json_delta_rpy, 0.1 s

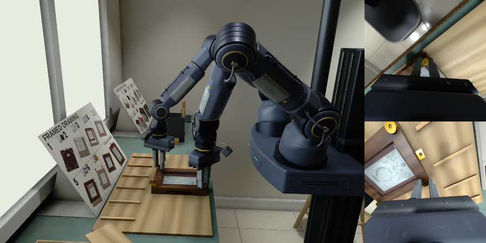R 537 -7 55, 0 0 -100, 91 -41 0, 18. L 368 124 54, 0 0 -100, 70 72 0, 18. Base. Camera 422 1007 549, 3 -95 -30, -100 -3 2

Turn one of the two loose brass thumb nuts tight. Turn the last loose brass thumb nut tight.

{"right": {"rotation": {"roll": 0.1, "pitch": 0.1, "yaw": -0.1}, "grip": 0.00}, "left": {"grip": 0.00}}
